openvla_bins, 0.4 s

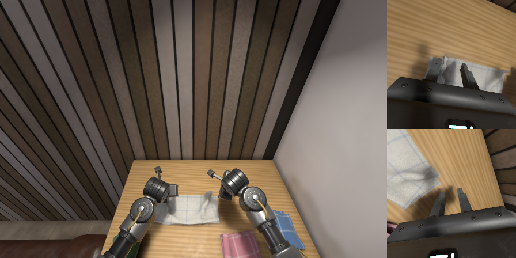R 136 273 789, -5 41 91, 31 -86 40, 30. L -115 294 790, 7 38 92, 100 -7 -4, 46. Base. Head 0 38. Camera 1609, 0 -79 -62

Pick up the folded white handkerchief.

149 126 105 134 142 155 69 157 138 119 107 125 133 106 128 128 128 128 128
